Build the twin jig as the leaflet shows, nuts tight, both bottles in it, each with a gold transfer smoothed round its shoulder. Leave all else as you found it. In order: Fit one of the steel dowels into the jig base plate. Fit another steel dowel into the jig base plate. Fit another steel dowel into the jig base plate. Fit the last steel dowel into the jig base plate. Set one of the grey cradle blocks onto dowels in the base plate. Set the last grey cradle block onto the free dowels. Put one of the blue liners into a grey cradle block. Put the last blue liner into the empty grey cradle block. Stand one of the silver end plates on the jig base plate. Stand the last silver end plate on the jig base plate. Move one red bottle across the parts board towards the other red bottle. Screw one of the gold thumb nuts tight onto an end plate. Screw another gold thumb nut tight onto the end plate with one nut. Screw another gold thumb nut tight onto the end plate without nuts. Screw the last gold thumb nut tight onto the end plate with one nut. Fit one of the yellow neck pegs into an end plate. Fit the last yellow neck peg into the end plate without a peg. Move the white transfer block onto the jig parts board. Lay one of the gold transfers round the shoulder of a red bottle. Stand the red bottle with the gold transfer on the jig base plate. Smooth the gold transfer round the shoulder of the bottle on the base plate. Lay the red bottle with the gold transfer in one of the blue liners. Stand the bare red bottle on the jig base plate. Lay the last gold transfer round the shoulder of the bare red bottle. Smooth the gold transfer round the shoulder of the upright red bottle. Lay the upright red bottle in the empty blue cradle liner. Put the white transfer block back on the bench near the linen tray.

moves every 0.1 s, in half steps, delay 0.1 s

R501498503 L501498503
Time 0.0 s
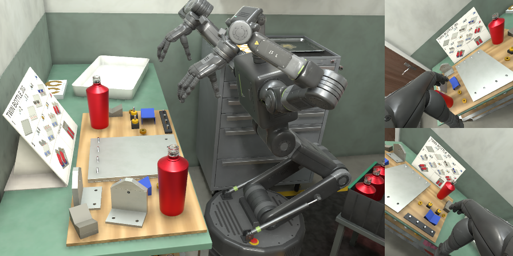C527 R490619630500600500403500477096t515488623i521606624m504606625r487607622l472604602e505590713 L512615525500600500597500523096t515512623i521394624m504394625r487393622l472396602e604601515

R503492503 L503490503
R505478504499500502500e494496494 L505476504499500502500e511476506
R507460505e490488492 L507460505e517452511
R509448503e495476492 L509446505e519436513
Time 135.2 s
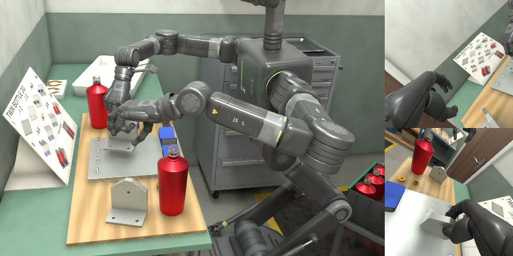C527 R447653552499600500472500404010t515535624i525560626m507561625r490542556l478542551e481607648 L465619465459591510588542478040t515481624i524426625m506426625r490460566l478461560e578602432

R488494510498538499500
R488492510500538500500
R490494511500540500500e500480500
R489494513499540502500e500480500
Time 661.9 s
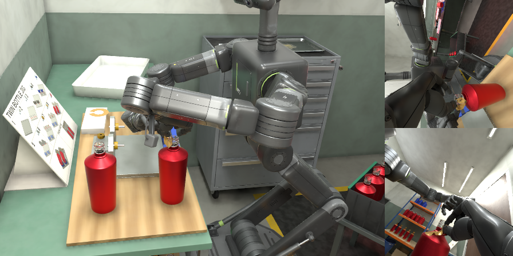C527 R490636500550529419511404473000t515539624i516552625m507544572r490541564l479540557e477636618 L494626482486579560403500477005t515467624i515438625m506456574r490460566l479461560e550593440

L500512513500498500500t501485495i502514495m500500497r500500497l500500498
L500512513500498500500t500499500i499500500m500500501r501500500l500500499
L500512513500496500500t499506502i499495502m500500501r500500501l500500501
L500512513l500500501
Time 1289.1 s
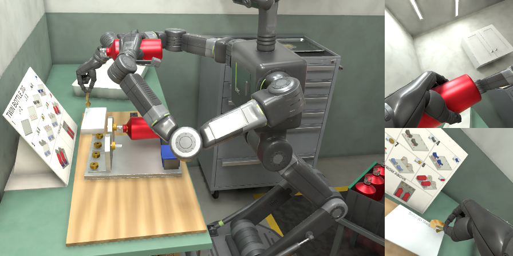C527 R400656625500600500401500487000t515540624i516554624m506543570r490541562l479540556e489611674 L462599587517547587510587451071t515498625i521411628m504413626r488412623l473402606e504642496

hold
Ri500500501
R503496497l500500501
R503486497
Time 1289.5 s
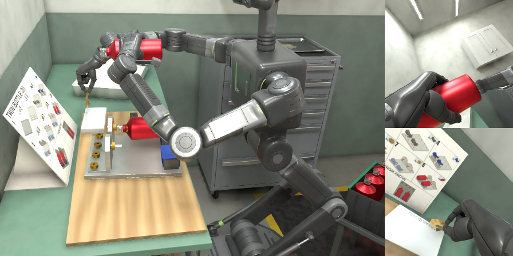C527 R400656625500600500401500487000t516540624i516554625m506543571r490541563l479540556e489611674 L462599587517547587510587451071t515498625i521411628m504413626r488412623l473402606e504642496

R503470497e499484497
R504456495
R505448493
R507440488
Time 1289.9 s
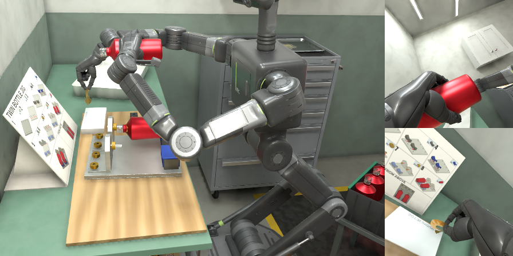C527 R400650625500600500401500487000t516540624i516554625m506543571r490541563l479540557e488608674 L462599587517547587510587451071t515498625i521411628m504413626r488412623l473402606e504642496

R508432484500498500500
R509428482500496500500
R509424480t499500500m500500501
R509424480500498500500
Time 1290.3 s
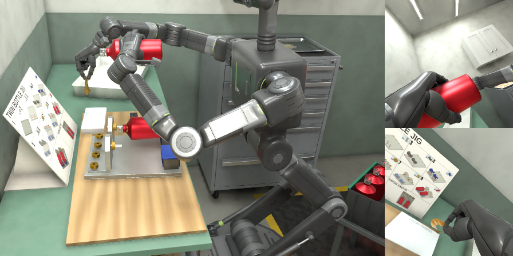C527 R401636622500600500401500486000t516540624i516554625m506543571r490541563l479540557e487603672 L461599587517547587510587451071t515498625i521411628m504413626r488412623l473402606e504642496

R511426481500496500500e490468481
R512424479e490462479
R509424480500498500500e491466478
R510424478500496500500e490464475
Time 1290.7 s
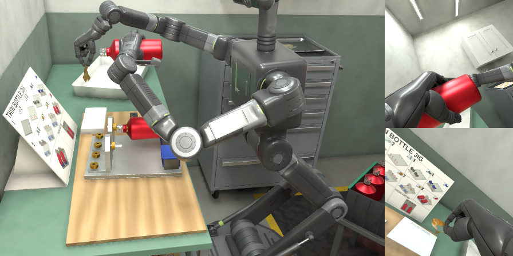C527 R403621618500600500401500484000t515540624i516554625m506543571r490541563l479540557e486596668 L461599587517547587510587451071t515498625i521411628m504413626r488412623l473402606e504642496

R509426480
R513424477502498501500
R513430475502498501500 Ll499502501
R515436471
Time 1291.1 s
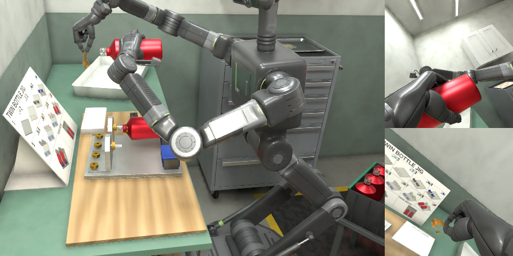C527 R405605613500600500402500482000t515540624i516554625m506543571r490541563l479540557e484588662 L462599587517547587510587451071t515498625i521411628m504413626r488412623l473402606e504642496

R517442464500498500500
R520448456
R522458452500498500500
R525470449
